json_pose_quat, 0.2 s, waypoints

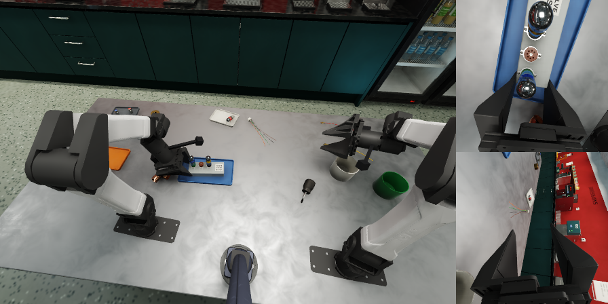R 388 -224 997, 35 90 -27, 11 25 96, 62. L 280 221 872, 6 -31 -95, -98 -17 0, 49. Camera -86 13 1488, 60 11 -79, 18 -98 0
{"right": {"position": [0.388, -0.224, 0.997], "rotation": [0.110, 0.152, 0.781, 0.595], "gripper": 0.062}, "left": {"position": [0.280, 0.221, 0.872], "rotation": [0.101, 0.757, -0.635, 0.122], "gripper": 0.049}}

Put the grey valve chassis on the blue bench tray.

{"right": {"rotation": [0.110, 0.152, 0.782, 0.594], "gripper": 0.061}, "left": {"position": [0.280, 0.221, 0.871], "rotation": [0.100, 0.756, -0.635, 0.122], "gripper": 0.065}}
